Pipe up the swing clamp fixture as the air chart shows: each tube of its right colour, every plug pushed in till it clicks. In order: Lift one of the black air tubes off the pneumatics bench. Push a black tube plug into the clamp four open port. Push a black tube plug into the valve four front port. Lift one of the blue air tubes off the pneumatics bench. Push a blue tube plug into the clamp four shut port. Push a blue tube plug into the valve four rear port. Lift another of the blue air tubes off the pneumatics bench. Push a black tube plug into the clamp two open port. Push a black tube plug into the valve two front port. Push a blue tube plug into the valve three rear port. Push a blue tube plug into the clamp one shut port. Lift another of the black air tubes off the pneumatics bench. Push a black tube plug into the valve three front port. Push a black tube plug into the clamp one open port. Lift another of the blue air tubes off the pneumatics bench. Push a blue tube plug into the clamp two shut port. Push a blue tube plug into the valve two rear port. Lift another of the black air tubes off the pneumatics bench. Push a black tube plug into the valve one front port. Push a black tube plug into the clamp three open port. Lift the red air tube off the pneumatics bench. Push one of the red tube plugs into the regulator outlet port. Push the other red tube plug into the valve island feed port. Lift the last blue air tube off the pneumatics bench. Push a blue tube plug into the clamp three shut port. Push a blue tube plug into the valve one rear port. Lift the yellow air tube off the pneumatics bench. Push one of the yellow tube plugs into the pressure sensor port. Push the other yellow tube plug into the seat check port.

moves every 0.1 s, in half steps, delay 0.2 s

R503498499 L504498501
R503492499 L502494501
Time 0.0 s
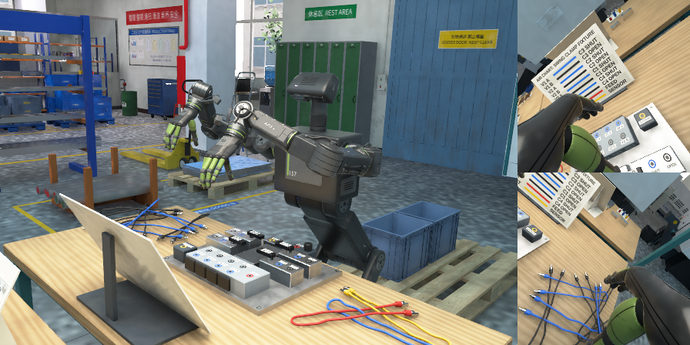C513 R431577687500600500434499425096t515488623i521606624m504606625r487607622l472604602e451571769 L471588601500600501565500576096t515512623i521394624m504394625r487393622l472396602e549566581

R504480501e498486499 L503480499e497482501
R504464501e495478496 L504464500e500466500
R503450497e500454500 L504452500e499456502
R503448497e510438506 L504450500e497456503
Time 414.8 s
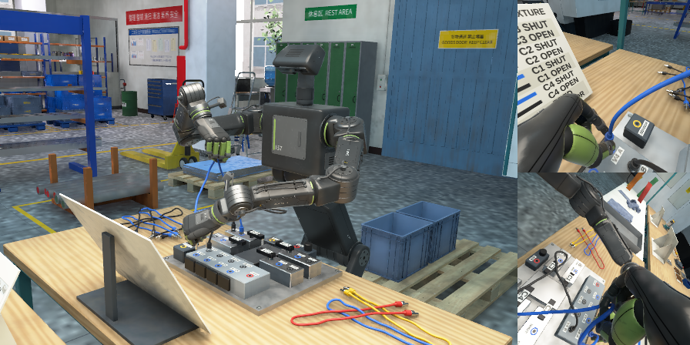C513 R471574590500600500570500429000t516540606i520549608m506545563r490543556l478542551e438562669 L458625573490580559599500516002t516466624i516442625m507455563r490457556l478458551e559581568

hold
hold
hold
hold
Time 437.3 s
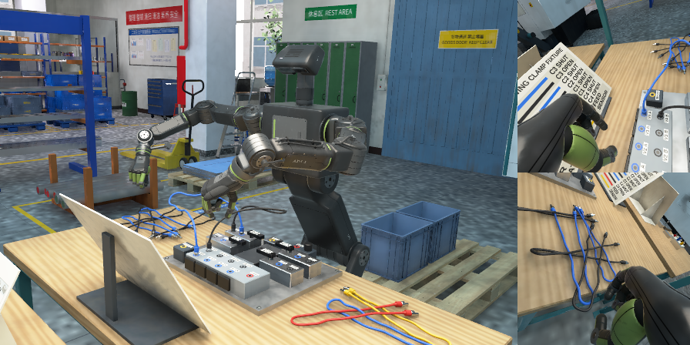C513 R383634727501600500491500400012t517528606i518566607m506543574r490541566l479539560e445554776 L477595543503595531600500490015t515474624i515432626m506457574r490460566l479461560e562560564

R520546504500528500500
R518538505500518500500
R512520502
hold
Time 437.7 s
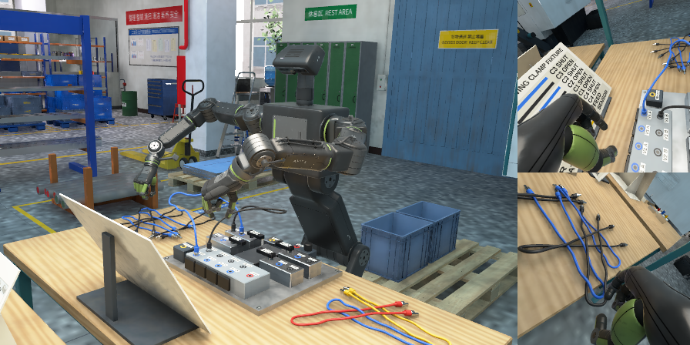C513 R387645728501600500470500405012t517528606i518566607m506543574r490541566l479539560e446553778 L477595543503595531600500490015t515474624i515432626m506457574r490460566l479461560e561560564

hold
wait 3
R503496497
R504496495
hold
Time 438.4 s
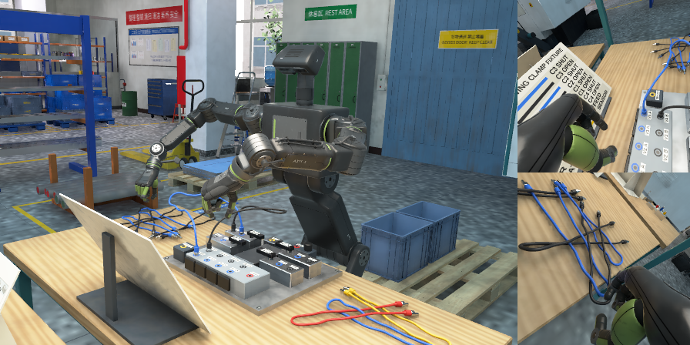C513 R388646728500600500469500405012t517528606i518566607m506543574r490541566l479539560e447553778 L477595543503595531600500490015t515474624i515432626m506457574r490460566l479461560e561560564

hold
hold
R502514501
R502528501
R502532501
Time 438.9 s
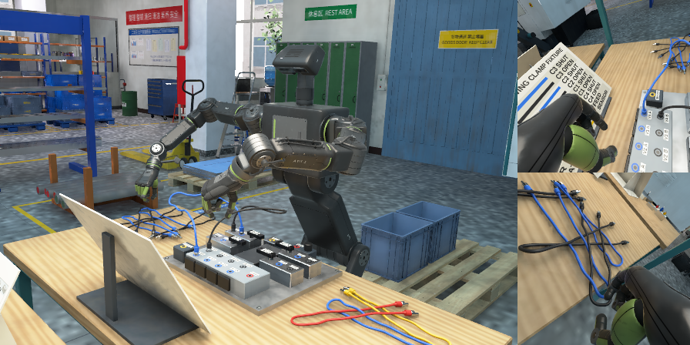C513 R388646727500600500469500405012t517528606i518566607m506543574r490541566l479539560e446554778 L477595543503595531600500490015t515474624i515432626m506457574r490460566l479461560e561560564

R502528501
R504522501
R504518506502502501500
R506518507
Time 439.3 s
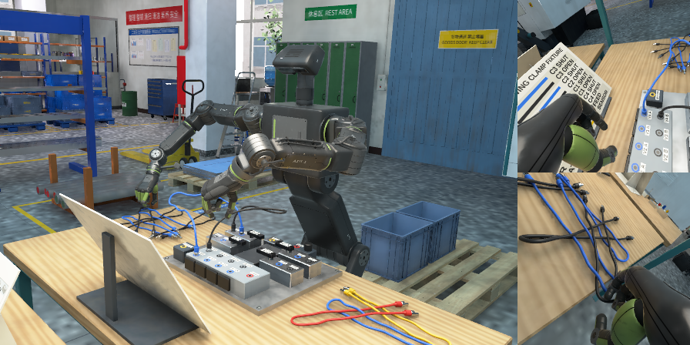C513 R388653727500600500470500405012t517528606i518566607m506543574r490541566l479539560e444556775 L477595543503595531600500490015t515474624i515432626m506457574r490460566l479461560e561560564

R505516508i500499500
R505512508i500499501
R504506506
R503502503500500500500i500498501
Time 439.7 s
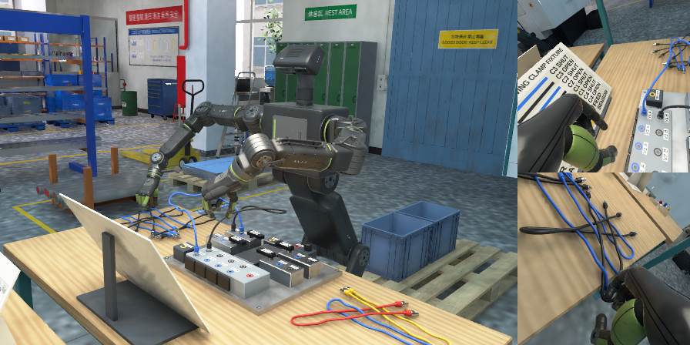C513 R388656728500600500469500405012t517528606i517567607m506543574r490541566l479539560e443557775 L477595543503595531600500490015t515474624i515432626m506457574r490460566l479461560e561560564

hold
hold
hold
hold
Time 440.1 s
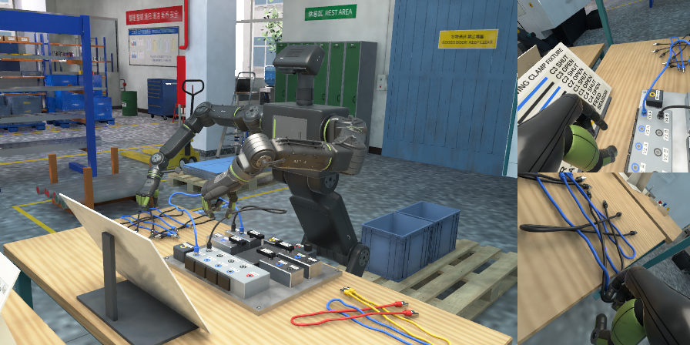C513 R388656728500600500469500405012t517528606i517566608m506543574r490541566l479539560e443558775 L477595543503595531600500490015t515474624i515432626m506457574r490460566l479461560e561560564

hold
hold
R504488501
R502474501t500494500i499506501
